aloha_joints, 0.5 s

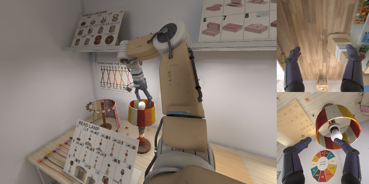R joints -7 147 -17 88 -76 42 119, 230 -636 394, -14 -26 -95, 86 -52 1, 64, tips 0 -41 146, 0 40 146. L joints 138 27 -137 75 -84 44 -148, 435 362 351, 0 0 -100, 0 -100 0, 126, tips 0 75 146, 0 -74 147. Torso joints 538. Base. Head -69 19. Camera 53 -88 650, 34 -88 -33, -93 -36 0
[2.411, 0.475, -2.385, 1.300, -1.462, 0.776, -2.579, 1.00, 0.000, 0.075, 0.146, 0.000, -0.074, 0.147, -0.116, 2.559, -0.296, 1.538, -1.325, 0.730, 2.072, 0.51, 0.000, -0.041, 0.146, 0.000, 0.040, 0.146, 0.538, 0.000, 0.000, 0.000, -1.199, 0.330]

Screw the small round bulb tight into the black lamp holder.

[2.405, 0.471, -2.387, 1.293, -1.458, 0.777, -2.581, 1.00, 0.000, 0.075, 0.146, 0.000, -0.074, 0.147, 0.235, 2.559, -0.142, 2.051, -1.445, 0.686, 2.222, 0.51, 0.000, -0.042, 0.146, 0.000, 0.040, 0.146, 0.538, 0.000, 0.000, 0.000, -1.200, 0.333]
